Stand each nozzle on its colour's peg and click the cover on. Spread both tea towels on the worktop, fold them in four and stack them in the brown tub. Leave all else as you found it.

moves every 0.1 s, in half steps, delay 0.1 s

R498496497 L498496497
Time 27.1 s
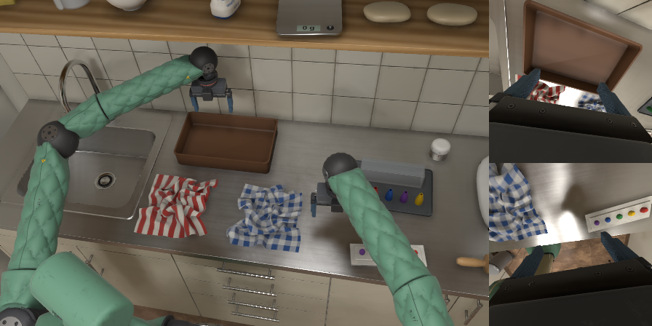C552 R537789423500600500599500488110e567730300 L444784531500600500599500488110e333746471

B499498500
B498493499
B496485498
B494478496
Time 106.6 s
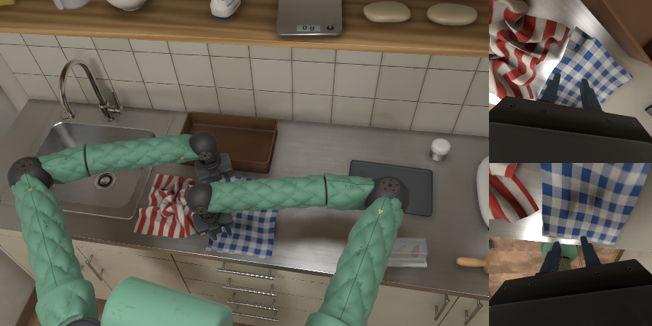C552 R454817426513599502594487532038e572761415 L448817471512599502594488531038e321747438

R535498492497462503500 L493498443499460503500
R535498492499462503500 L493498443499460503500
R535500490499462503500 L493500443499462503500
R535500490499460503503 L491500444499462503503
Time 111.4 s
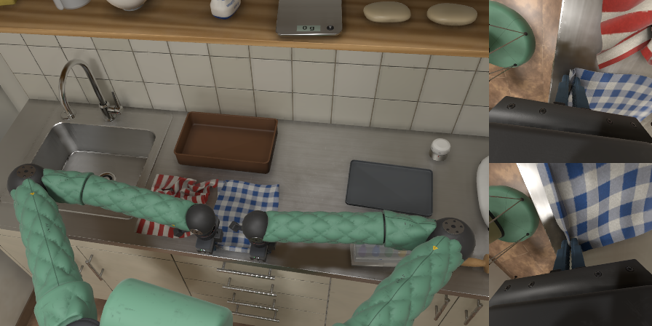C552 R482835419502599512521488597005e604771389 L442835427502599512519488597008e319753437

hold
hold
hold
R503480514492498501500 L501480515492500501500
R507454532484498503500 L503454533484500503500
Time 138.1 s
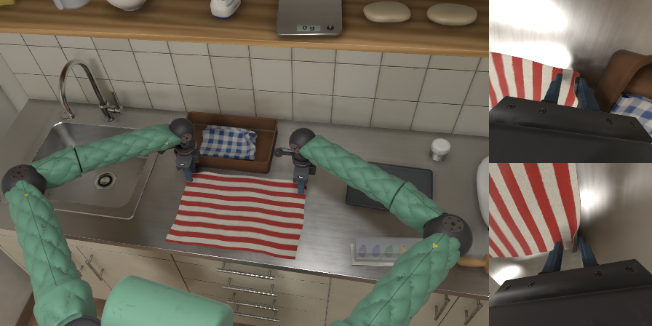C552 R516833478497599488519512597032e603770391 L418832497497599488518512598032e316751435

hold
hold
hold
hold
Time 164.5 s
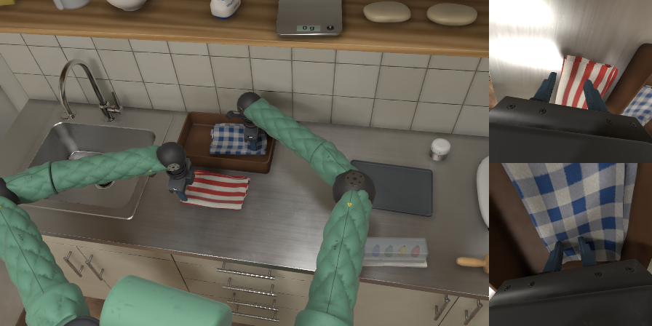C552 R474833528501600500517500598029e549765425 L419818471502600509519491598053e300750423

R467494471500518500500
R475480477500512500500
R487462488500506500496e481486507
R501442504501498502500e478474510
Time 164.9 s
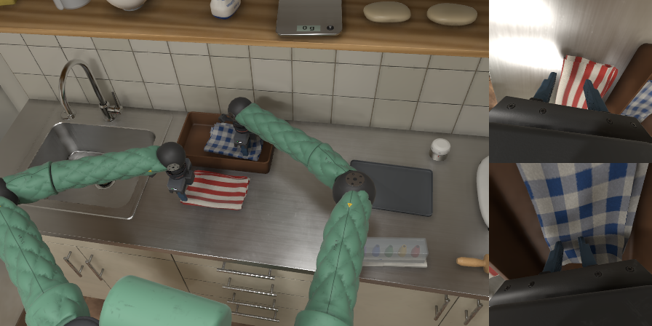C552 R468830523501600500528500596025e549763425 L419818471502600509519491598053e300750423

R515432520501492502493
R525428536500488500500
R529442541500488500500
R522458533500492500500
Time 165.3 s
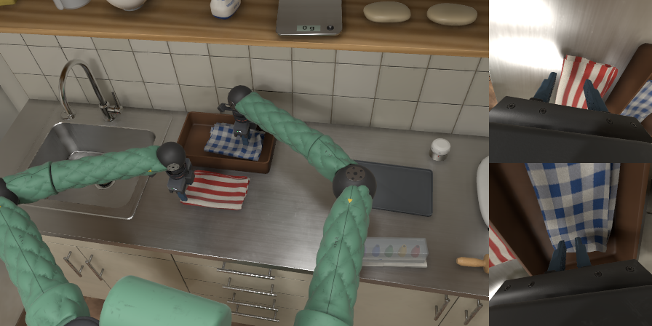C552 R472817530500600500521500598018e547757426 L419818471502600509519491598053e300750423

R514478516500496500500
R506488504
R504494501500498500497
hold
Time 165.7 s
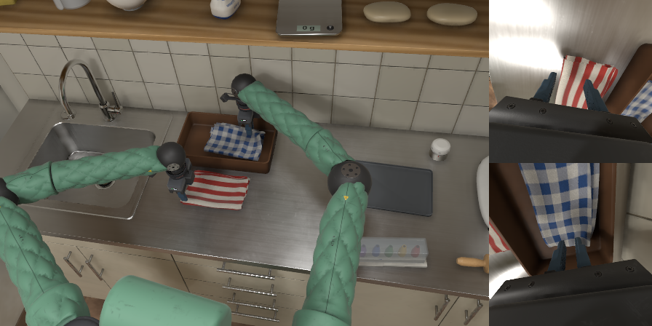C552 R473814533500600500519500598018e545756427 L419818471502600509519491598053e300750423

hold
hold
hold
R520514504
R539532510
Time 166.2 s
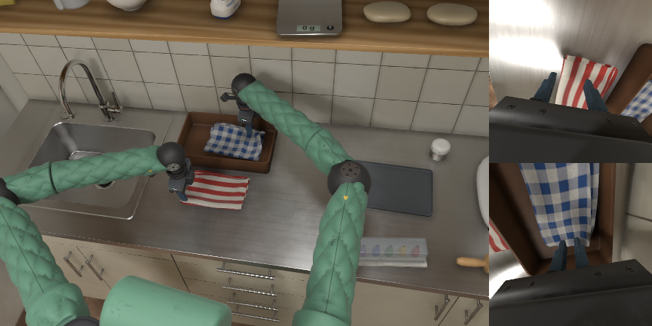C552 R475817533500600500519500598015e545756427 L419818471502600509519491598053e300750423

R544542512
R529534509
R514530504e475522507
R506528498e476520504
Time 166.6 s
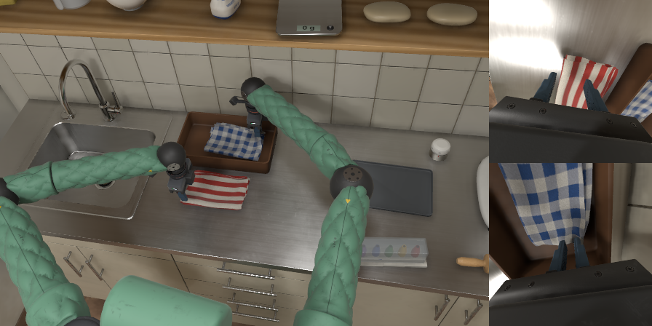C552 R481825536500600500519500598015e547761426 L419818471502600509519491598053e300750423

R501528496e473524507
R501528496
R503530497
R504524499500502500515
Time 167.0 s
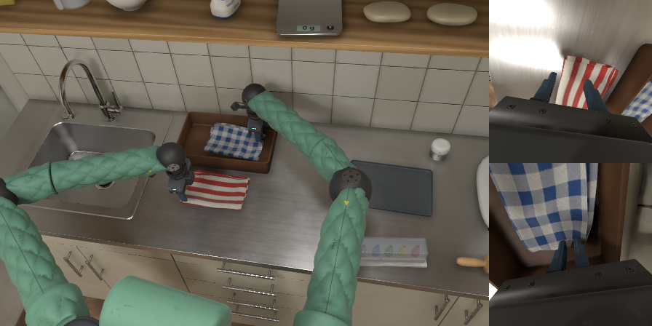C552 R481831535500600500519500598015e546764426 L419818471502600509519491598053e300750423

R501516497
hold
hold
R503500497501500502516
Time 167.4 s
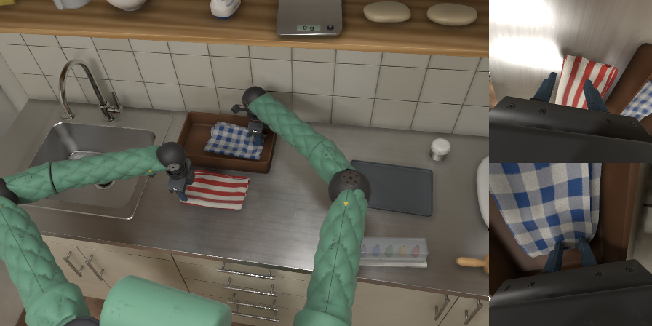C552 R480832535500600500519500598040e546765426 L419818471502600509519491598053e300750423

hold
hold
R501498497
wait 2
R501470497
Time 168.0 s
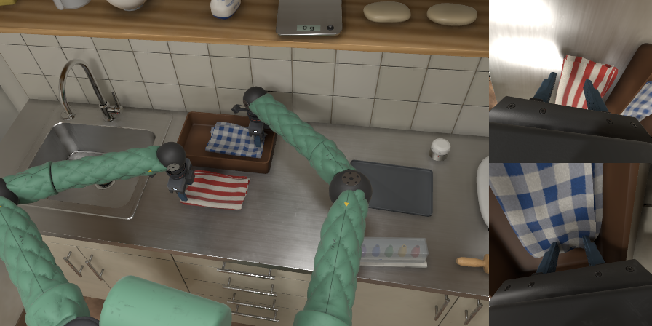C552 R481833535500600500519500598046e546765426 L419818471502600509519491598053e300750423

R501438497
R500410494e483464506
R497404484e489456504
R489420462
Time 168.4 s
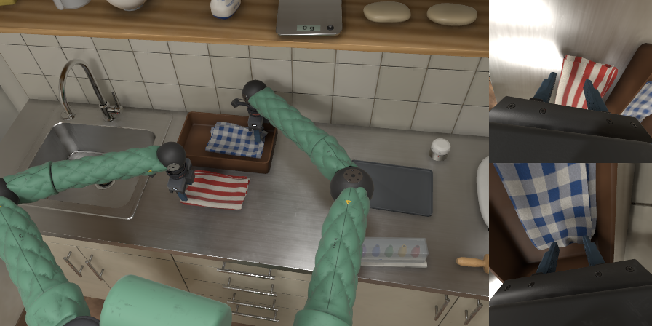C552 R480818535500600500519500598046e548757426 L419818471502600509519491598053e300749423

R481450434
R473476412
R468488401e537504485
R464496396e531504487
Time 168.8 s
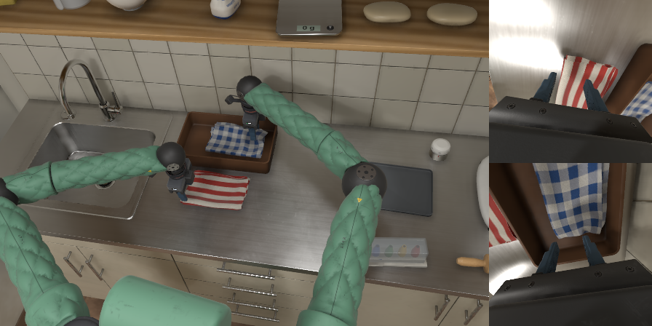C552 R475811519500600501519499598046e559754422 L419818471502600509519491598053e300750423

R464496396e526502489
R465498394
R466498395
R466502395502496499500
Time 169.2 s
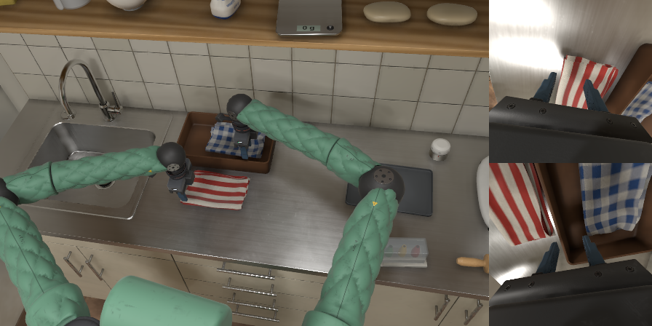C552 R469811500500600501519499598046e567753418 L419818471502600509519491598053e300750423

R466510395504494499505e516512492
R469518399506494498500e514512493
R469522399506492500507e514514493
R472524408506492500500e511516494
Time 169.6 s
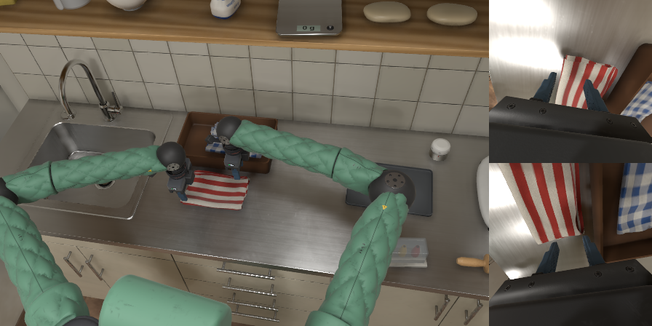C552 R461815477501600505515495599053e572754415 L419818471502600509519491598053e300749423

R479518422506492500500
R486512448504494499500
R491506469502496499500
R497502486
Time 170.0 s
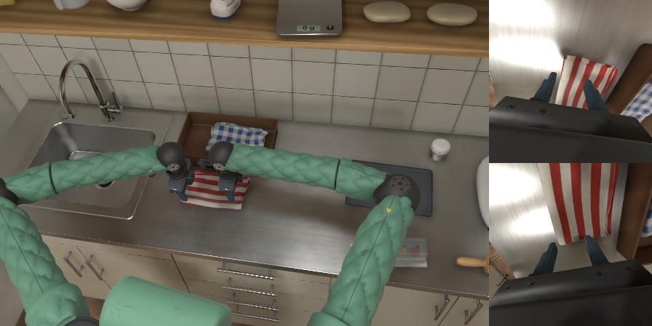C552 R458818466501600509511491599053e574755414 L419818471502600509519491598053e300750423

hold
hold
hold
R501526496501502502500 L498526501
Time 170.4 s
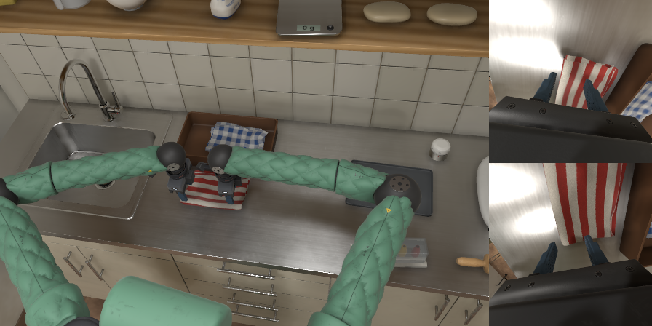C552 R458818465501600509510491599053e574756414 L419818471502600509519491598053e300750423

R501558496 L495558504
R502576495500502500500 L495576504
R503570497500504500500e492540503 L495570504500502500500
R502550495 L499546503
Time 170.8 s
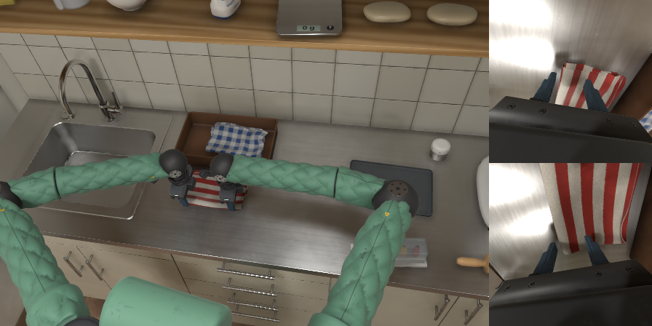C552 R458832465501600509512491599053e574763414 L418832472502600509519491598053e300756424

R501524496502500499484 L499524498503500501485
R501506496506500500500 L501504497506500500500
R501504496511500500468 L501504497510500499474
R503504501515500499500 L502502499512500498500
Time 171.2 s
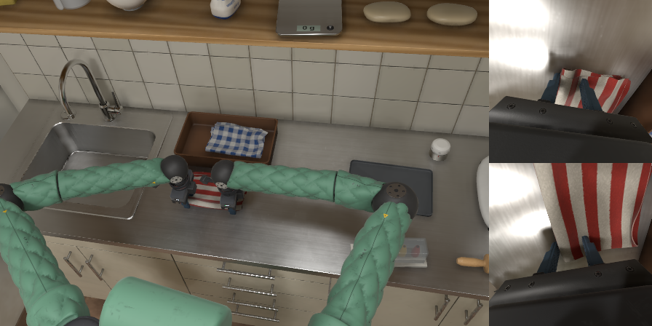C552 R457835464501599512513487598021e574764414 L417835472502599512520488597022e299757423

R501502504514500497490 L503502501514500497490
R501504502514500497490 L503504501516500497490
R501502502516500499493 L500504500516500497493
R502504499511500500493 L500504500510500499493
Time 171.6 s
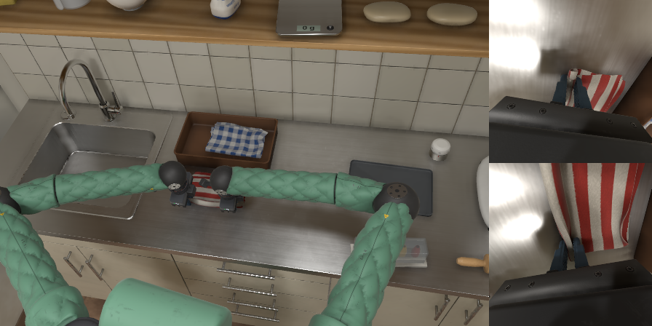C552 R457834464503597522512478597013e575764413 L417834472504597522520477595012e297758421

R503504501504500501493 L501506502504500499494
R502504499500500500495 L501506502500500500494
R502506499500500500495 L500506500500500500495
hold
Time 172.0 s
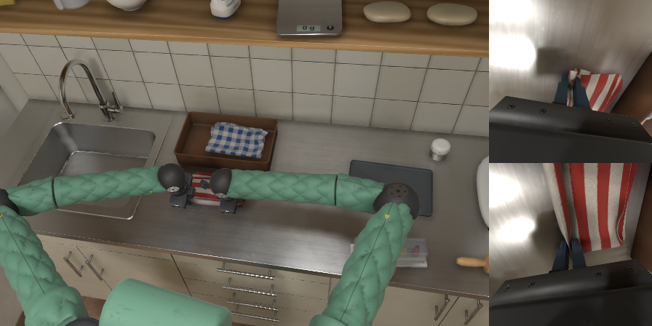C552 R457834465503597525512475596008e575763413 L417834472505597524520476595011e297758421

hold
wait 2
R505480507494500500500 L503478508496498501500e513486512
R507452514490502501500 L506450517491498503500
R510422524486504503500e497466503 L509420525487498505500
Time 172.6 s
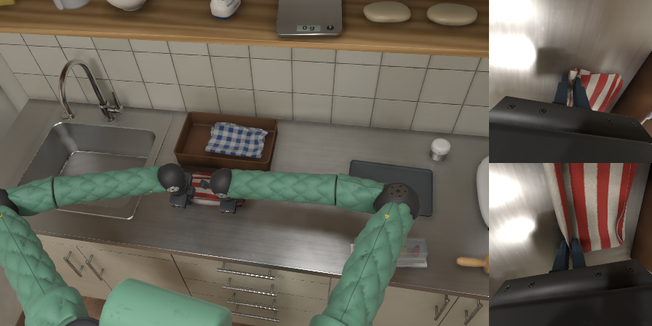C552 R458832466503597523512477597004e575762414 L418832473505597522519477595009e298756422

R512404523484504503500e494456506 L510402524484498503500
R512394523482504502500 L510394524484498503500
R512398523482504502500 L510398524482498504500
R514398533482504504490 L514398533482498504500
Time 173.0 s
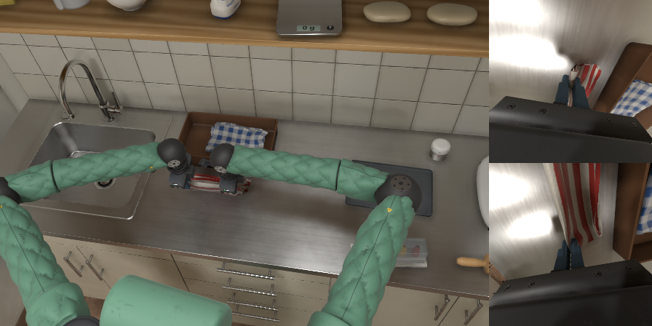C552 R460810472501600509516491598004e574752414 L420811480502600509518491598009e303747426

R516412539484504503500e480466509 L516412539484498503500
R522420550488502502500e476468510 L521420548489500504500e552468535
R525424559494500500500 L522426558492500503500e557468535
R530434568 L530432568e562474538
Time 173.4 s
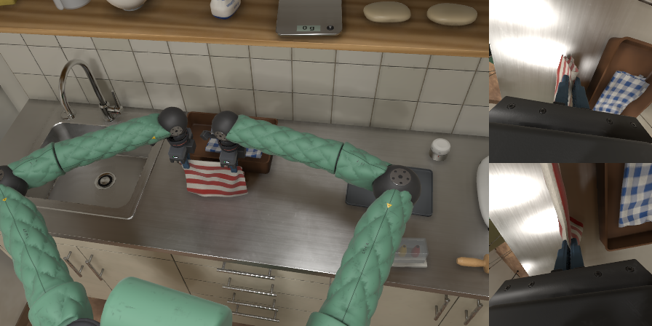C552 R463794483499600500518500598003e571744415 L423794490500600500518500598004e311740431

R534448573 L531448572501498502500e566484538
R533454571 L531452572
R528462562 L526462563
R521474541 L518474540502500499500
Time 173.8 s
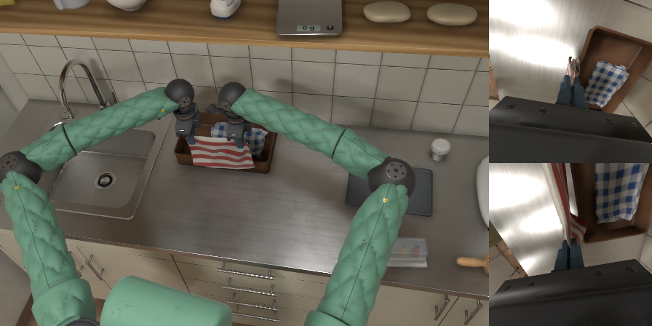C552 R469786496499600500518500598003e567740417 L429785503499600499517501599004e322736437

R512482521 L510484522
R506492504
R502494499500498500500 L501494497
R503498497
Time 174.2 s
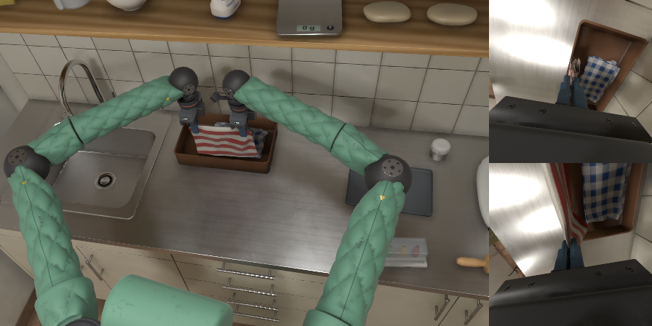C552 R471783501500600500517500598003e566740417 L430783508500600500517500599004e324735438

hold
hold
hold
hold
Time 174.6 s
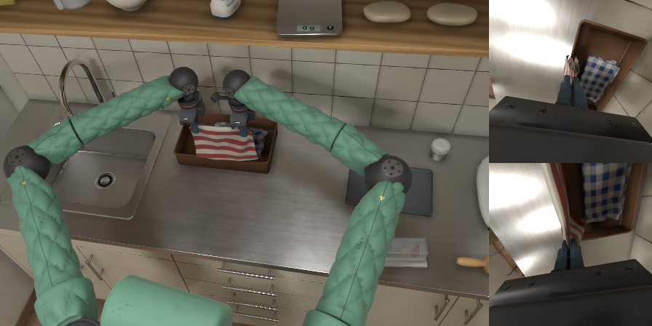C552 R471783501499600500517500599003e566740417 L431783508500600500517500599004e325735438

hold
hold
hold
hold
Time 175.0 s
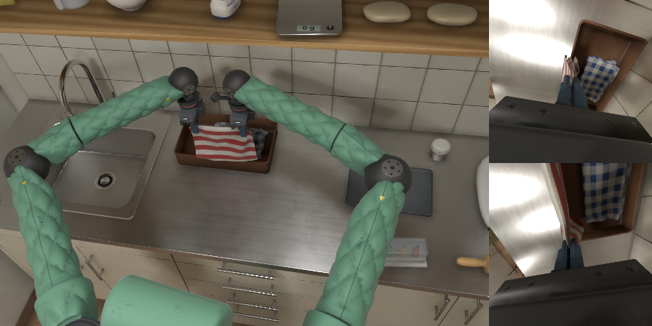C552 R471783501499600500517500599003e566740417 L430783508500600500517500599004e324735438

hold
hold
R507500527506500498500 L505500528506500500500
R512502557512500498500e464504519 L510504560510500499500
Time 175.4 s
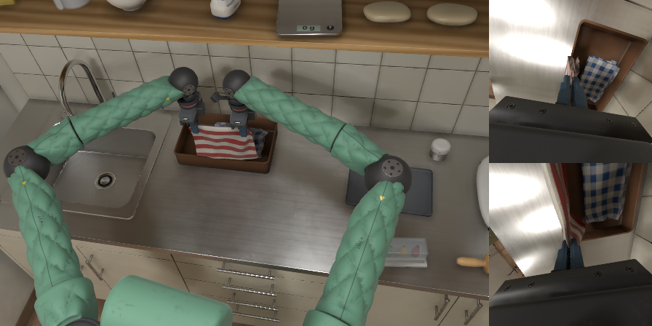C552 R471783501499600500517500599003e566740417 L431783508500600500517500599004e325735439

R516506588516500497500e453504523 L514508588516500497500
R518510602518502496500e445506525 L517510602518500498500
R520516605520502495500 L518514606520500497500
R522524598520500495500 L517524598520500497500
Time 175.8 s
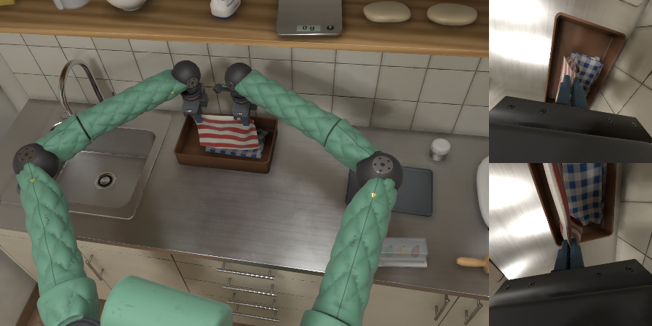C552 R473785520502599510518490598003e558740421 L433785527502599510517489598004e334737443

R518540589518500496500 L516540590518500498500
R518554576514500497500 L514554578514500497500e560534528
R515568562510500499500 L514570563510500499500
R512576540506500500500e456546520 L508574542
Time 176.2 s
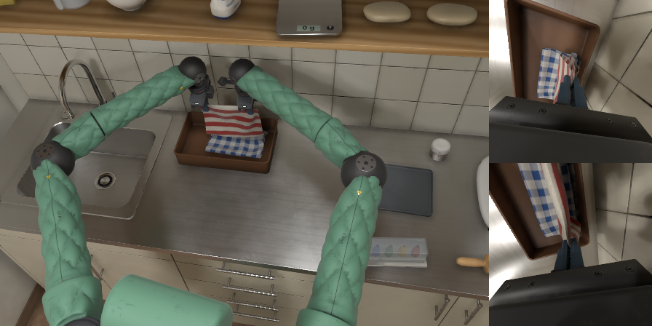C552 R477797539504598520517479596003e550746425 L436797547504598521517479596004e342741447

R503584501500500500500 L501584502498500501500
R498582463490500501500 L494582464490500501500
R491580433484500503500 L488578434484500503500
R490572423482500504500 L488572422482500504500
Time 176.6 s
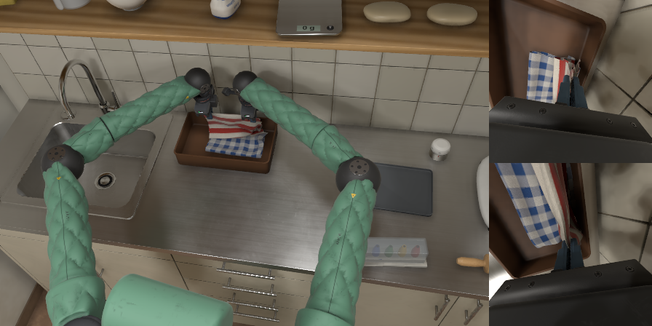C552 R476814535503599515518484597003e552754424 L435814542503599515517485597004e341750447

R490564423482500504500 L488564424482500504500
R491554433482500502500e497542499 L489556432484500503500
R492544446484500501500e492532501 L489544444484500503500
R492538454486500503538e487532505 L491538455486500503537
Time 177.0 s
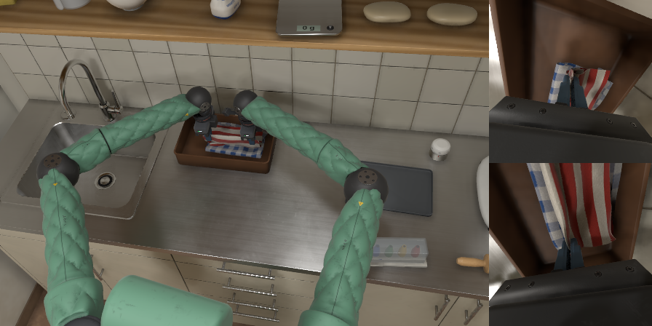C552 R474825523501600505518495598003e556761423 L433825530501600505517495598004e336754445

R498522471e489526504 L496524472
R502504489496500501500
L500500494498500501500
L501494497
